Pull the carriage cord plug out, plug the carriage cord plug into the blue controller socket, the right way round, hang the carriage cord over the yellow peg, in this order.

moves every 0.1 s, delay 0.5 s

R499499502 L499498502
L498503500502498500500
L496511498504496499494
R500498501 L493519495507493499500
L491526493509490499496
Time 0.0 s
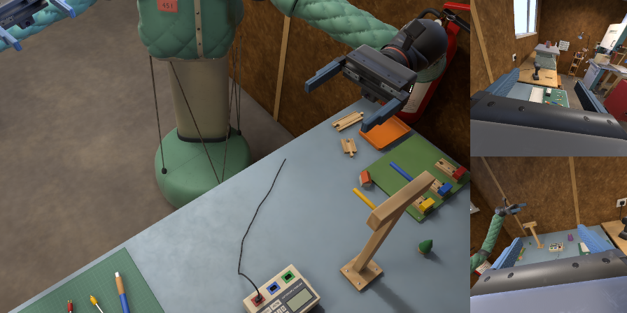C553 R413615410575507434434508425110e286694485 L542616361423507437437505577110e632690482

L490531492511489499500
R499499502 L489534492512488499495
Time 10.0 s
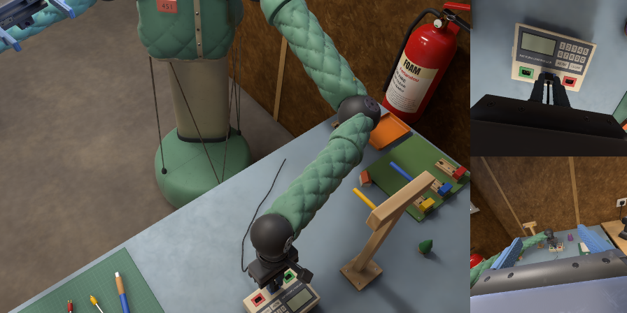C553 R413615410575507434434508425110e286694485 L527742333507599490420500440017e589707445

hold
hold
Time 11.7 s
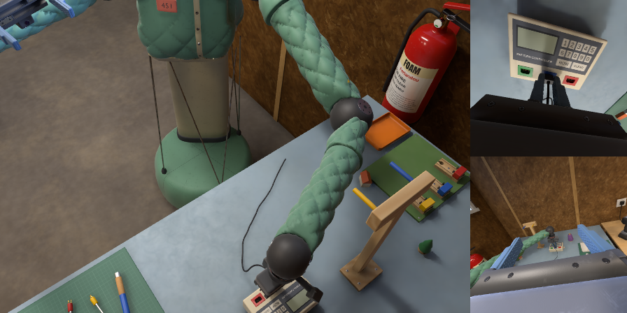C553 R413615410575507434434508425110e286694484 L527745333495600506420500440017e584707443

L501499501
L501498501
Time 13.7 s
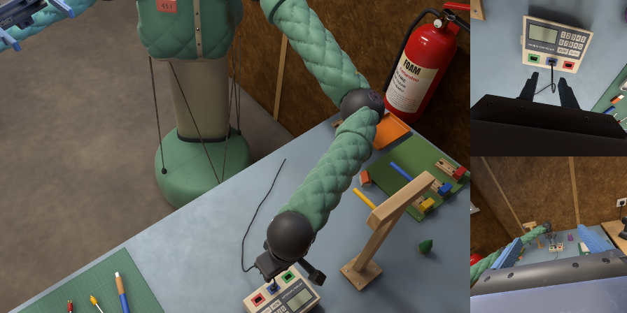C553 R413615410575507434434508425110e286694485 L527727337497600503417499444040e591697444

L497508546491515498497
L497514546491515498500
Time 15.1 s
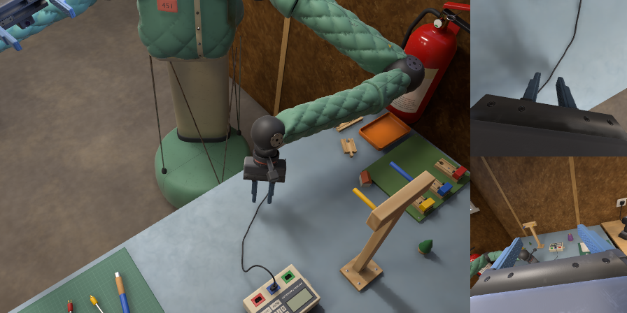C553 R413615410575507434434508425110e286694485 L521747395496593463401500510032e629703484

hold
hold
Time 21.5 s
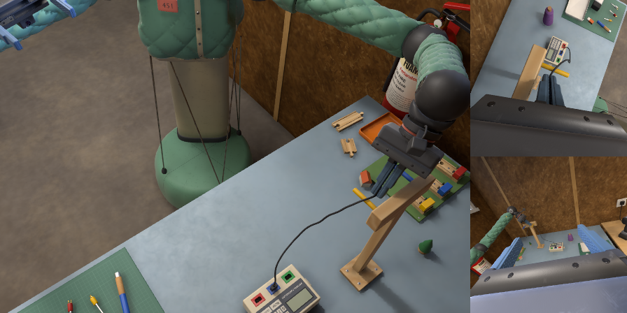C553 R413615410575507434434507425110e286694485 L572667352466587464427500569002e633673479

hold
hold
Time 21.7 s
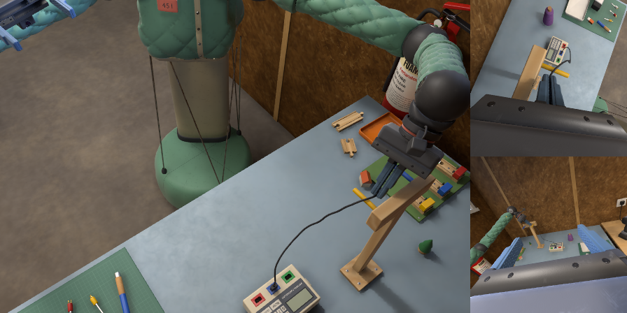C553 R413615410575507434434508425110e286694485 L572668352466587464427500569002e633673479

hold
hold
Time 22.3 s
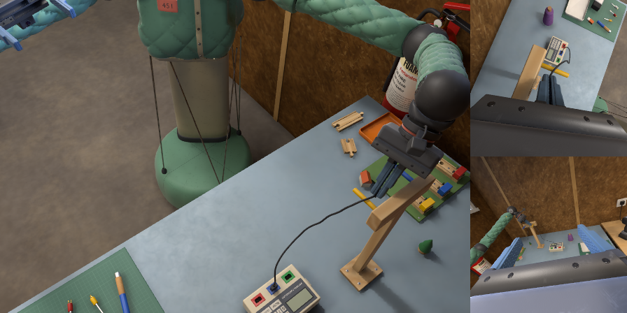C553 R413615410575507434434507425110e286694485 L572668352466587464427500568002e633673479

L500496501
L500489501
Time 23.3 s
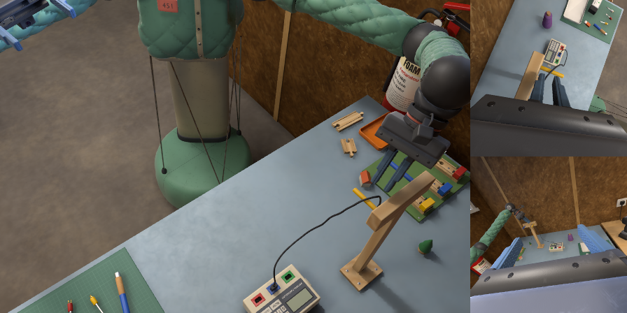C553 R413615410575507434434507425110e286694485 L571656353466587464427500568037e631669476

L487492505
L494496503
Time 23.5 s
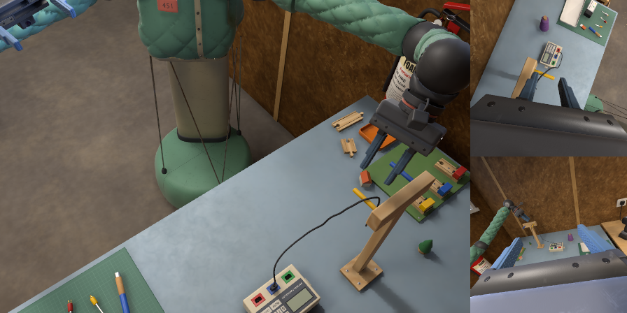C553 R413615410575507434434507425110e286694485 L565652354466587464427500569050e630668474

L498498502
hold
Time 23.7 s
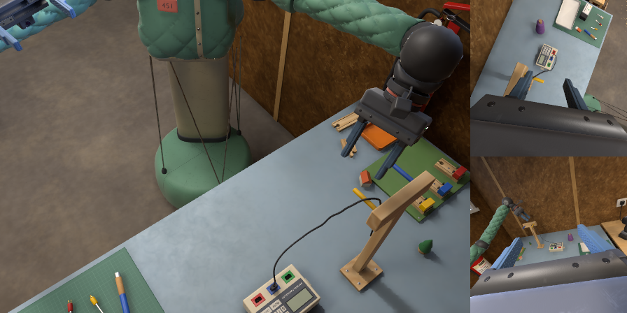C553 R413615410575507434434508425110e286694485 L557647356466587464427500568070e627666471

hold
hold
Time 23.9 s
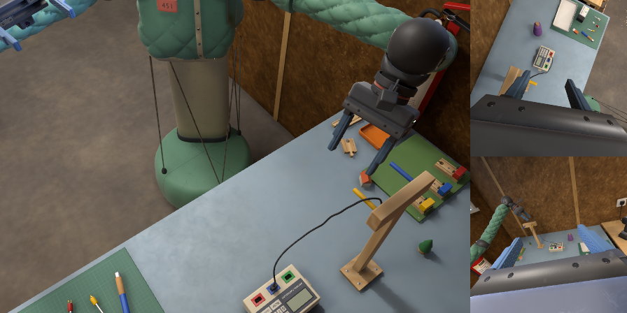C553 R413615410575507434434508425110e286694485 L554645357466587463427500568070e626665469

hold
hold
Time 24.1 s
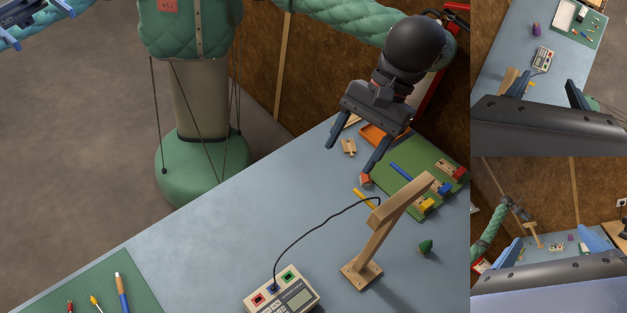C553 R413615410575507434434508425110e286694485 L553645357466586463427500568070e626665469

hold
hold
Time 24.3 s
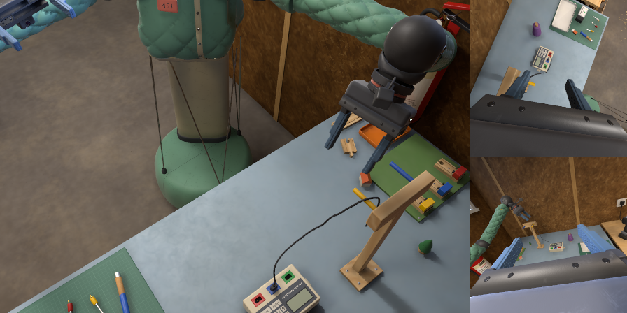C553 R413615410575507434434507425110e286694485 L553645357466586463427500568070e626665469

hold
hold
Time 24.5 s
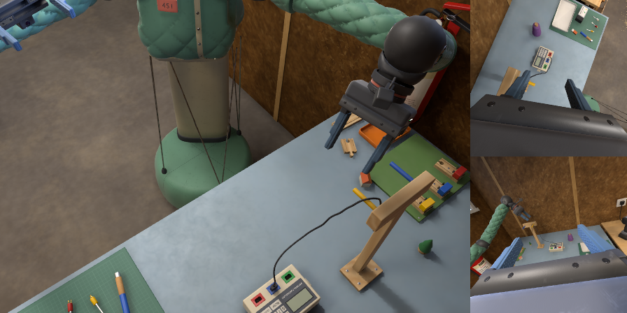C553 R413615410575507434434508425110e286694485 L553645357466586463427500568070e626665469

hold
hold
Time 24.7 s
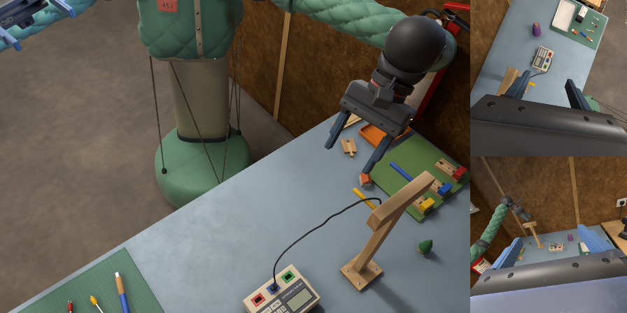C553 R413615410575507434434508425110e286694485 L553645357466586463427500569070e626665469

hold
hold
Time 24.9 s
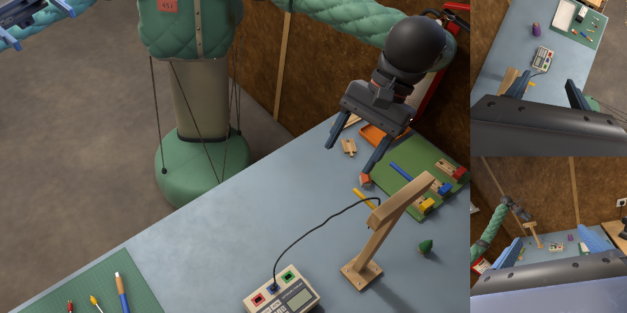C553 R413615410575507434434508425110e286694485 L553645357466586463427500568070e626665469

hold
hold
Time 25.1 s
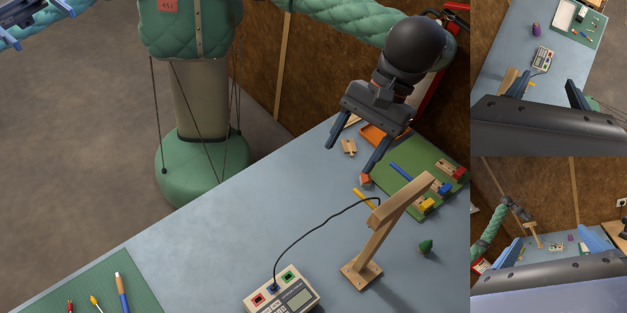C553 R413615410575507434434508425110e286694485 L553645357466586463427500568070e626665469

hold
hold
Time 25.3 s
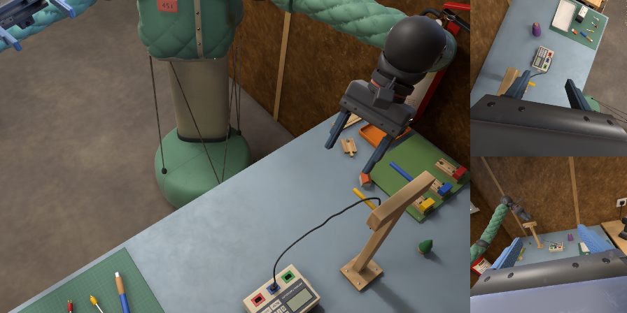C553 R413615410575507434434508425110e286694485 L553645357466586463427500568070e626665469

hold
hold
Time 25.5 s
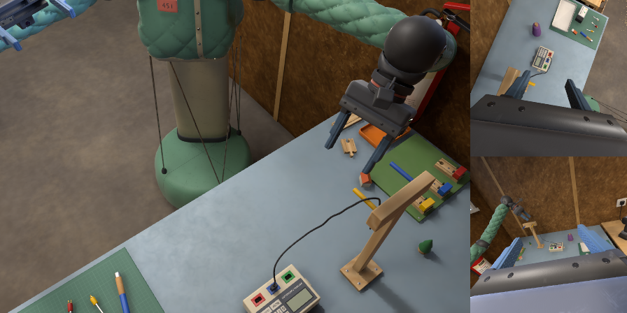C553 R413615410575507434434508425110e286694485 L553645357466586463427500568070e626665469

hold
hold
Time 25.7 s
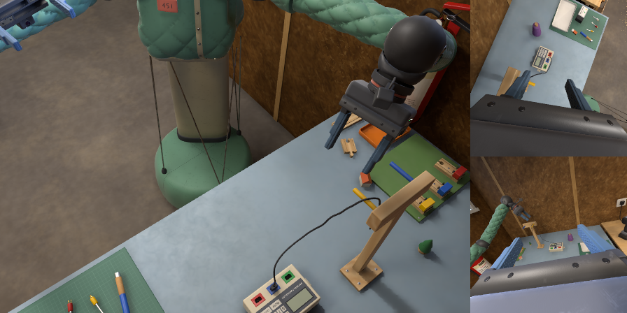C553 R413615410575507434434508425110e286694485 L553645357466586463427500568070e626665469

hold
hold
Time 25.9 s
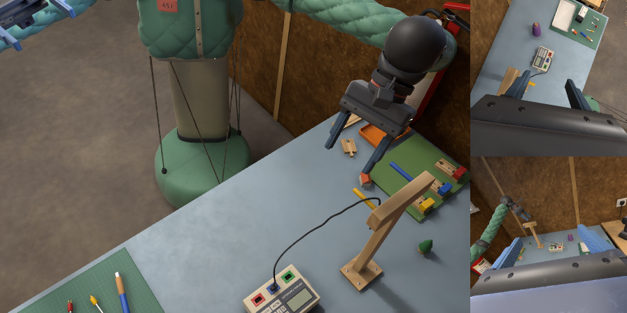C553 R413615410575507434434508425110e286694485 L553645357466586463427500568070e626665469

done
